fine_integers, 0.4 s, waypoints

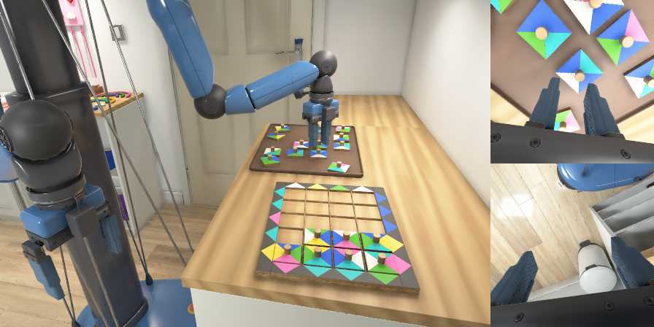R 258 -239 84, 0 0 -100, 0 100 0, 94. L 421 437 59, 1 -1 -100, 57 82 0, 33. Base. Camera 672 -436 430, -46 77 -44, 87 48 -5
25841,-23905,8393,-1,-31414,2,9400,42076,43699,5932,9405,29903,-66,3285,0,0,0

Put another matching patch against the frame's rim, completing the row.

25837,-23929,8387,-1,-31414,3,9400,41690,44947,4725,9392,29934,47,3285,10,-8,-1
